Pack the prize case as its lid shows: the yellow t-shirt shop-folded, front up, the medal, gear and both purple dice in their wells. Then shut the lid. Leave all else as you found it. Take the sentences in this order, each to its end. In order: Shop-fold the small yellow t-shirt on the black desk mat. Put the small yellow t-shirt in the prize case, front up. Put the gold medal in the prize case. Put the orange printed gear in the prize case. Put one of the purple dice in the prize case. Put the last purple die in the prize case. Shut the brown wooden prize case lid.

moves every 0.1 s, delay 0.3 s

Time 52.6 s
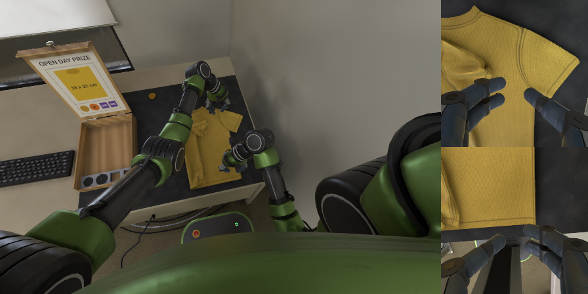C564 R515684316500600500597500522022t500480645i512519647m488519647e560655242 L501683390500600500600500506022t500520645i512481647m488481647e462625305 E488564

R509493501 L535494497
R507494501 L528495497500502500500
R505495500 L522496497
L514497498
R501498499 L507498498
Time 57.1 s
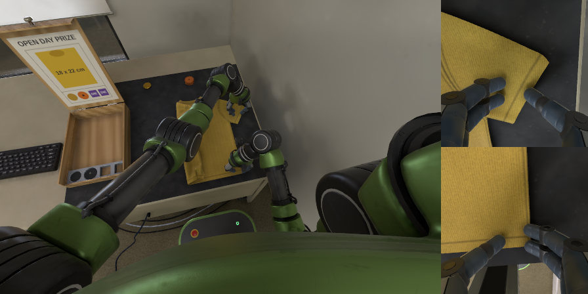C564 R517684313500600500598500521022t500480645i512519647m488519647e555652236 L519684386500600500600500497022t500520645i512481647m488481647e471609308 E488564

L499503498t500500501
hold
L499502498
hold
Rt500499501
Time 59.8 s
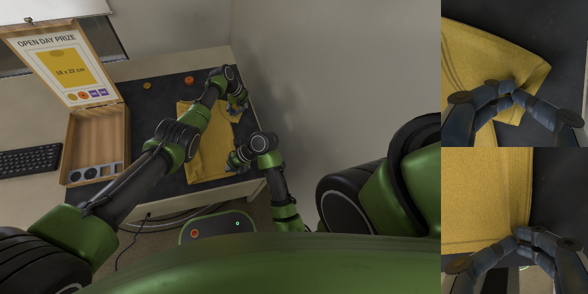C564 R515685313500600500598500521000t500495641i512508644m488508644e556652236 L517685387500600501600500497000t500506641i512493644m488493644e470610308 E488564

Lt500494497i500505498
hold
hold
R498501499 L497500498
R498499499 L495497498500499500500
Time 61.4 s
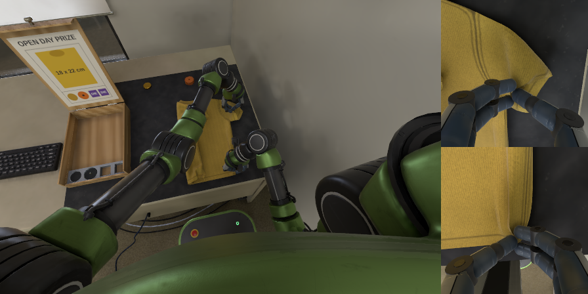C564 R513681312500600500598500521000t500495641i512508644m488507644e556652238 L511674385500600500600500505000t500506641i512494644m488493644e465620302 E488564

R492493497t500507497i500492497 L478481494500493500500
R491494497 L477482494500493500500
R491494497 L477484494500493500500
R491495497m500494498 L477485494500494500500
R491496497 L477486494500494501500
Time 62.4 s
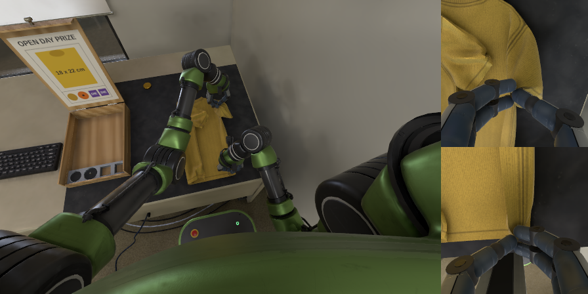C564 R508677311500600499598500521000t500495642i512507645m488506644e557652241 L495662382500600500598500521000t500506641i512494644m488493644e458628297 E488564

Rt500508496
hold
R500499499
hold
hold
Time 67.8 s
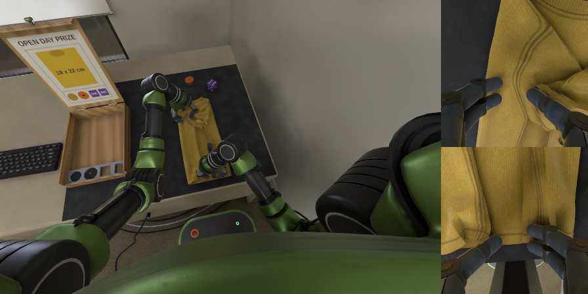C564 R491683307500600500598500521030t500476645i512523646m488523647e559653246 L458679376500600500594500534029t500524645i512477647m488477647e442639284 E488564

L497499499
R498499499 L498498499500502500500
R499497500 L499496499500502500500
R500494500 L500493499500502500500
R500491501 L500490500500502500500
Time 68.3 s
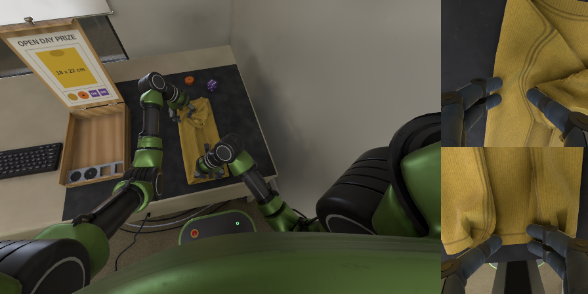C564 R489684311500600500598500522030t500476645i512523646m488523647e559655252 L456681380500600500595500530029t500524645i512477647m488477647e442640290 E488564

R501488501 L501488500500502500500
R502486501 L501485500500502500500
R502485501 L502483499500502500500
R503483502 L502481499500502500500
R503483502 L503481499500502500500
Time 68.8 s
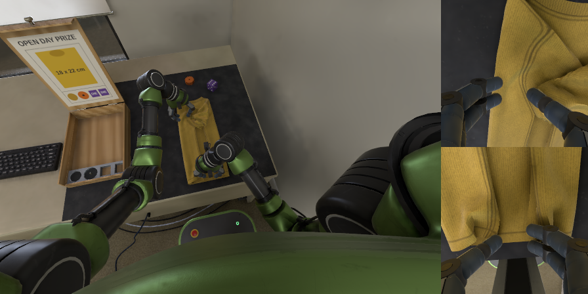C564 R488679307500600500598500521030t500476645i512523646m488523647e557653248 L456676376501600500596499528029t500524645i512477647m488477647e441638286 E488564

R503484502 L503484499
R503488501 L502487500
R502492500 L502491500500501500500
hold
hold
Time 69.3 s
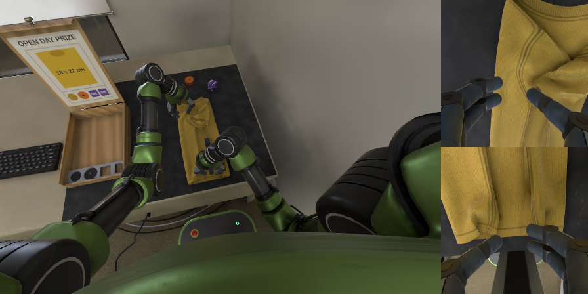C564 R490675313500600500598500522030t500476645i512523646m488523647e557655255 L457671380500600500597500526029t500524645i512477647m488477647e442638292 E488564

L500499499
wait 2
R501499500 L502499498
R503499500 L506499497501499500500
R505499501 L511499496501498500500
R508499501 L515499494500497500500
R510499501 L519499493500497500500
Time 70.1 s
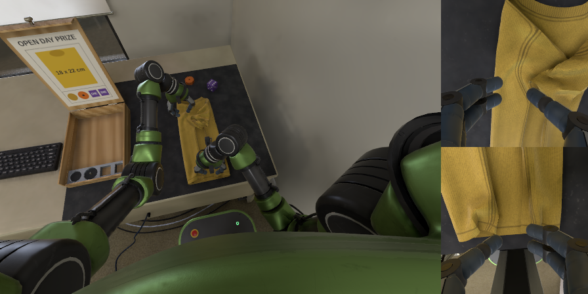C564 R491674313500600500598500522030t500476645i512523646m488523647e556655255 L457670380500600500597500525029t500524645i512477647m488477647e442638293 E488564

R511499501 L522499492500496500500
R512499502 L523499492500496500500
R512498502 L524498492500496500500
R513498502 L524498492500496500500
R513498502 L524498492500496500500
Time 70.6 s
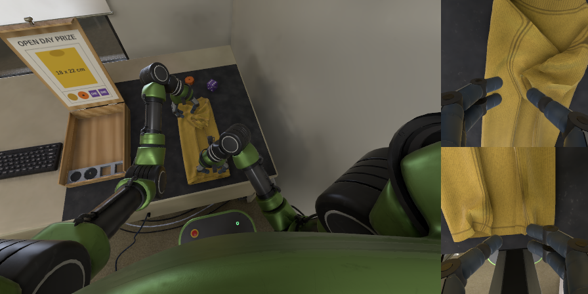C564 R494674313500600500598500522030t500476645i512523646m488523647e557655254 L464670378500600500596500529029t500524645i512477647m488477647e445640290 E488564

R513498502 L525499492500496501500
R512498502 L524499491500496500500
R511499502 L523499492500496500500
R510499502 L520498493501496500500
R509499501 L517498494
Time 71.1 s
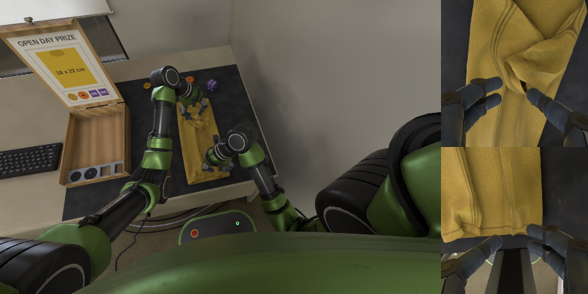C564 R498672310500600500598500521030t500476645i512523646m488523647e556653247 L472668371500600500594500534029t500524645i512477647m488477647e448639283 E488564

R507499501 L513499495500498500500
L508499496
L504499498500499500500
hold
hold
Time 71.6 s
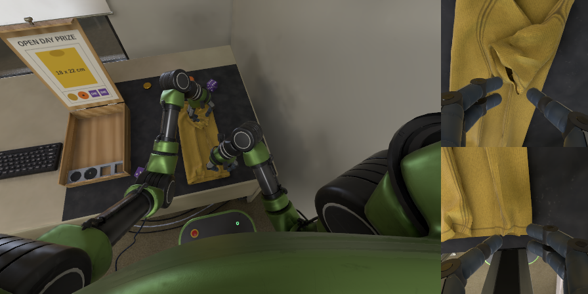C564 R501672311500600500598500521030t500476645i512523646m488523647e556653246 L479668369500600501593500537029t500524645i512477647m488477647e450640281 E488564

hold
L500501499t500502500i500498500m500498500
L501503499
L501507498500499500500t500502500
L502509498
L502512498
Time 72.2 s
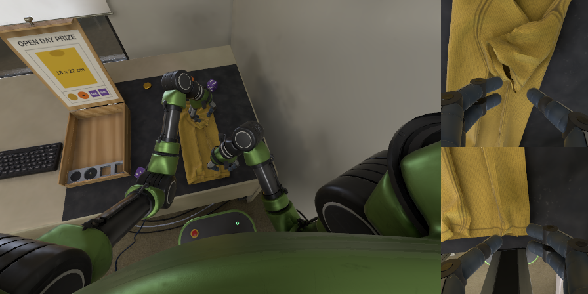C564 R502672311500600500598500521030t500476645i512523646m488523647e556653246 L480668369500600501592500538032t500525645i512476647m488476647e450640281 E488564

L503513499500499500500
L503513499
L503513499500499500500
L503513498500498500500
L503514498
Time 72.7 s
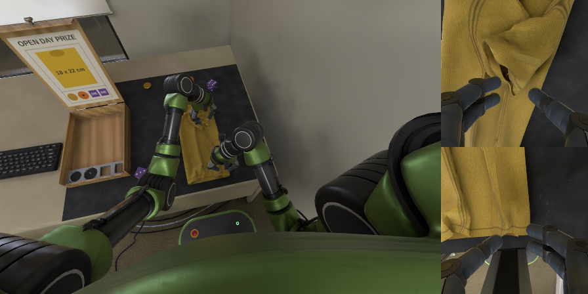C564 R502672311500600500598500521030t500476645i512523646m488523647e556653246 L481673369500600500592500539033t500526645i512475647m488475647e450641280 E488564

L502514498
L502513499500499499500
L502510499
L502507499
L501504499
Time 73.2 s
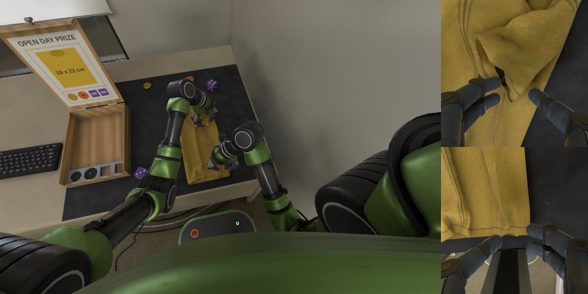C564 R502672311500600500598500521030t500476645i512523646m488523647e556653246 L482678368500600500591500541033t500526645i512475647m488475647e451642278 E488564

hold
hold
hold
Li500501500m500501500
Lt500495500i500505500m500506500
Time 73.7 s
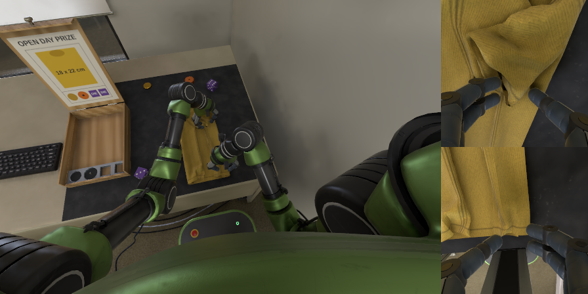C564 R502672311500600500598500521030t500476645i512523646m488523647e556653246 L482680368500600500591500541033t500526645i512475647m488475647e451642278 E488564

hold
Li500505500m500506500
Lt500495500i500505500m500506500
Lt500495500i500505500m500506500
Li500505500m500506500
Lt500495500i500505500m500506500
Lt500495500i500505500m500506500
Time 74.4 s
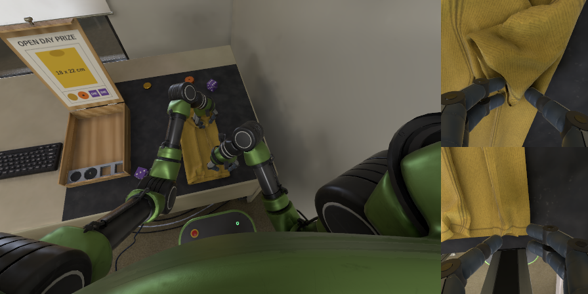C564 R502672311500600500598500521030t500476645i512523646m488523647e556653246 L482680368500600500591500541022t500521645i512481647m488482647e451642278 E488564

Li500505500m500506500
Lt500495500i500505500m500506500
Lt500495500i500505500m500506500
Lt500495500i500506500m500506500
Lt500495500i500506500m500506499
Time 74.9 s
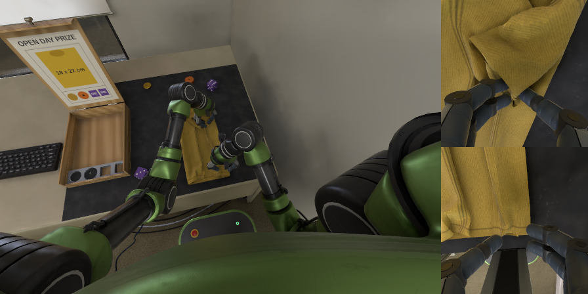C564 R502672311500600500598500521030t500476645i512523646m488523647e556653246 L482680368500600500591500541006t500513645i512488647m488491647e451642278 E488564

Lt500495500i500506500
Lt500494500i500506500m500505499
Lt500497499i500503499
Lt500492497i500507497m500509497
Lt500487494i500511495m500512495
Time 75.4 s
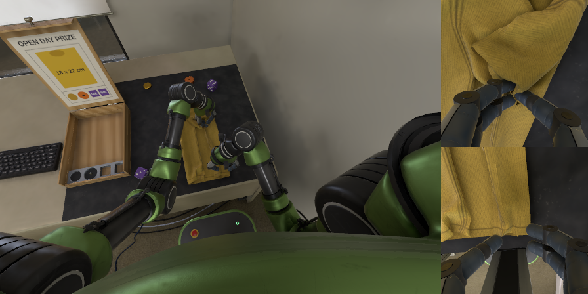C564 R502672311500600500598500521030t500476645i512523646m488523647e556653246 L482680368500600500591500541000t500509647i512495648m488495648e451642278 E488564

Lt500485493i500512495m500513494
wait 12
L499499499
L497498499500502500500
L495496500500504500500
L494495500500505500500
L492494501500507500500
L490494501500508500500
L488493502500510500500
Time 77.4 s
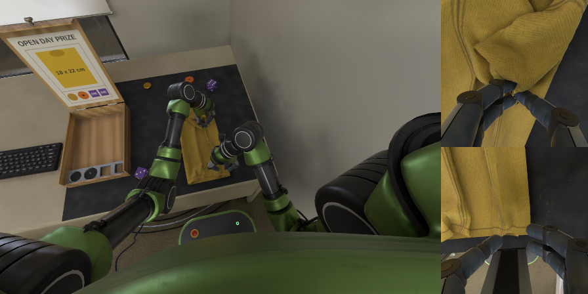C564 R502672311500600500598500521030t500476645i512523646m488523647e556653246 L481679368500600500592500538000t500508647i512496648m488496648e450642279 E488564

L487493502501511500500
L487493502500512500500
L486494502500512501500
L486495502500512500500
L486497503500512500500
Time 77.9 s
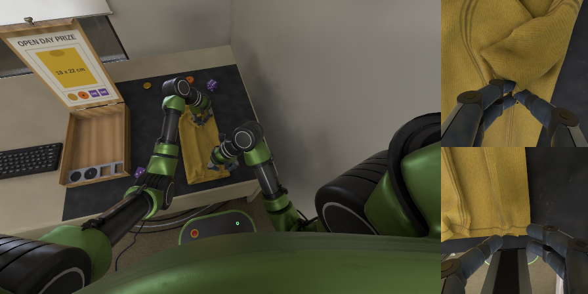C564 R502672311500600500598500521030t500476645i512523646m488523647e556653246 L477677369500600500596500527000t500508647i512496648m488496648e449641281 E488564

L486498503500512500500
L486499503500512500500
L486500503500513501500
L487500503500513500500
L486500503500513500500
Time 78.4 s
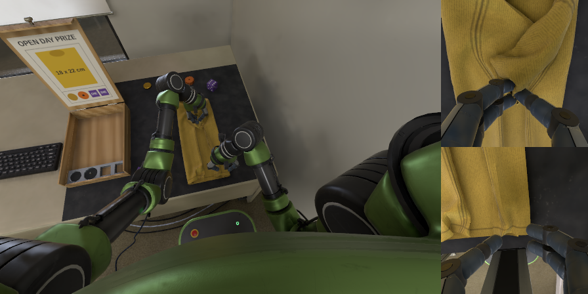C564 R502672311500600500598500521030t500476645i512523646m488523647e556653246 L472676371500600500599500512000t500508647i512496648m488496648e447639284 E488564

L486500504500513500500
L486501503500513500500
L488502503500512500500
L489502503500510500500
L491502502500509500500
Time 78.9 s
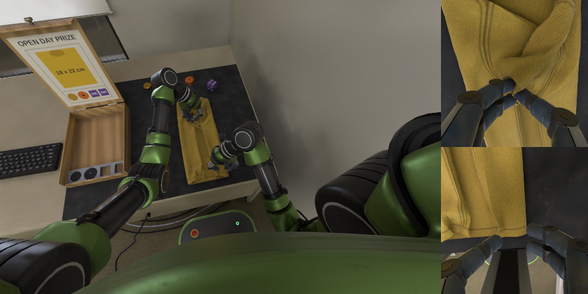C564 R502672311500600500598500521030t500476645i512523646m488523647e556653246 L467677372500600500600500494000t500508647i512496648m488496648e445636288 E488564

L493502502500507500500
L494501501500506500500
hold
hold
hold
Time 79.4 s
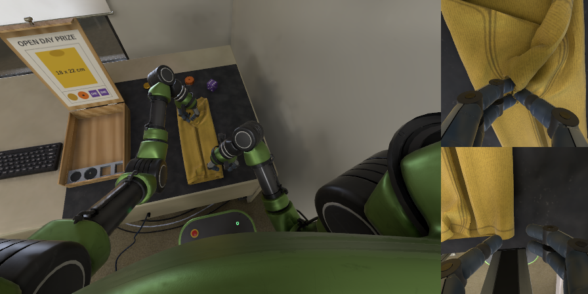C564 R502672311500600500598500521030t500476645i512523646m488523647e556653246 L463678373500600500598500483000t500508647i512496648m488496648e444634291 E488564

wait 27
L500498500500499500500
L501496500
L502494500500497500500
L503492500501496500500
L504489500501495500500
L506487500500494500500
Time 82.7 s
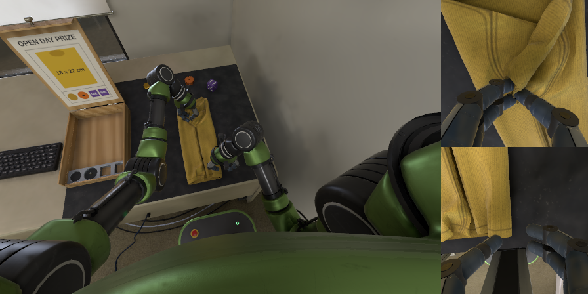C564 R502672311500600500598500521030t500476645i512523646m488523647e556653246 L463677374500600500598500481000t500508647i512496648m488496648e444634291 E488564

L507486501500494500500
L508486501500493500500
L508487501500493500500
L509487501500492500500
L509487501500492500500
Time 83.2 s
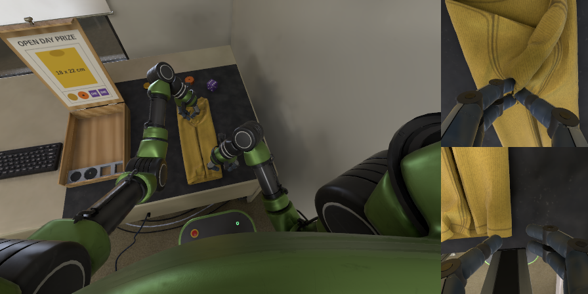C564 R502672311500600500598500521030t500476645i512523646m488523647e556653246 L465673374500600500599500488000t500508647i512496648m488496648e444634291 E488564

L510487501500492500500
L511488501500492500500
L512488501500492500500
L513489501500492500500
L513490501500492500500
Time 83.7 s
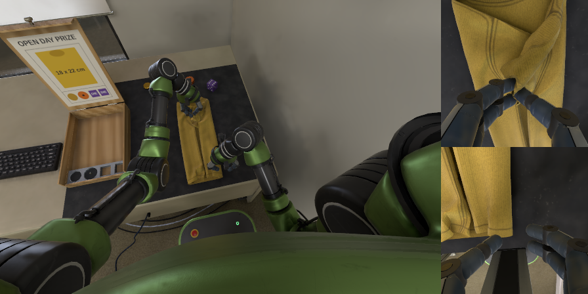C564 R502672311500600500598500521030t500476645i512523646m488523647e556653246 L468669375500600500600500497000t500508647i512496648m488496648e446634291 E488564

L513491501501493500500
L512492501501493500500
L510494500
L507496500500496500500
L504497500
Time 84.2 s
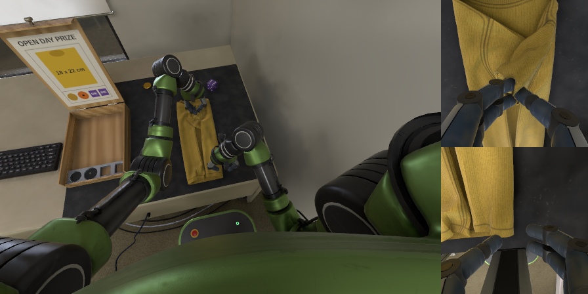C564 R502672311500600500598500521030t500476645i512523646m488523647e556653246 L473665376500600500600500508000t500508647i512496648m488496648e448633291 E488564

hold
hold
hold
R497500500t500504500i500497500m500496500
R493501501t500505500i500496500m500495500
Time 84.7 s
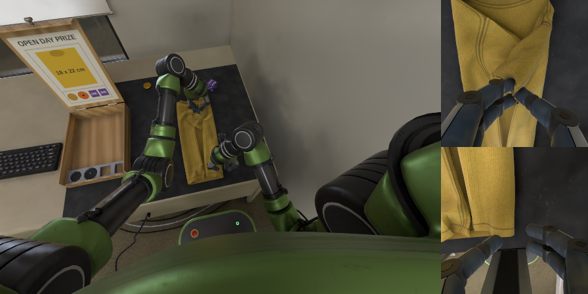C564 R502672311500600500598500521030t500476645i512523646m488523647e556653246 L475664376500600500599500513000t500508647i512496648m488496648e449633292 E488564

R488503503t500505500i500496500m500495500
R484505504t500505500i500496500m500495500
R480507505t500504500i500496500m500495500
R479508505i500496500
R479510505t500504499i500498500m500497499
R482511504t500501500i500498500m500499500
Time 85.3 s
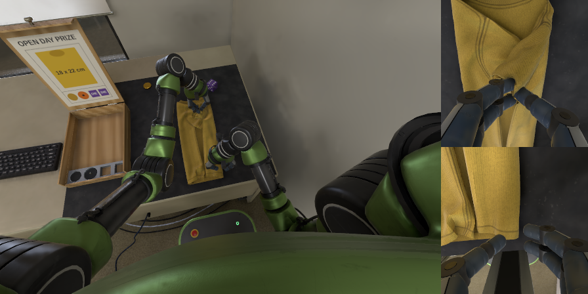C564 R498673312500600500598500521019t500482645i512518646m488517647e555654249 L475664376500600500599500513000t500508647i512496648m488496648e449633292 E488564

R485511503
R488511502
R491512501
R494513501
R497513500
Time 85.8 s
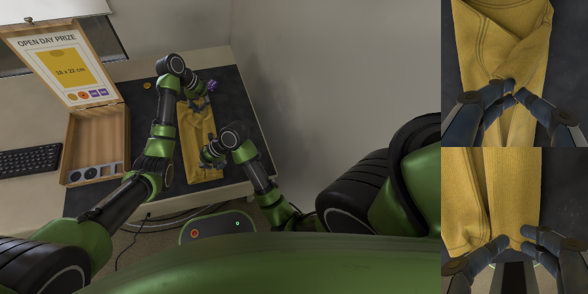C564 R491676314500600500598500521013t500485645i512515646m488514646e553654252 L475664376500600500599500513000t500508647i512496648m488496648e449633292 E488564

R498512499
R499510499
R499508499
R501505499
R503502499
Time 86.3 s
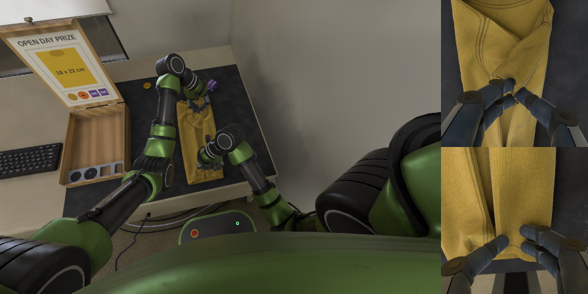C564 R489682314500600500598500521013t500485645i512515646m488514647e554654252 L475664376500600500599500513000t500508647i512496648m488496648e449633292 E488564

R505501500
R506500501
R507500501
R508500501
R508500501m500501500
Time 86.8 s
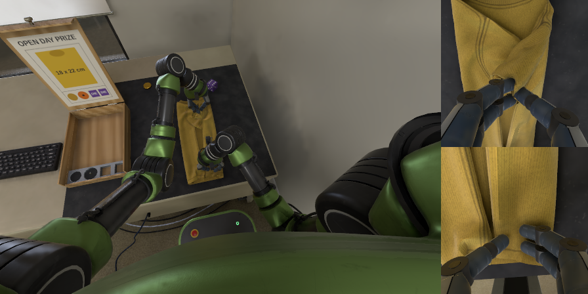C564 R490683314500600500598500521012t500485645i512514646m488514647e554654251 L475664376500600500599500513000t500508647i512496648m488496648e449633292 E488564

R508499501i500500501
R507499501
R507499501
R507500501
R508500500i500501500
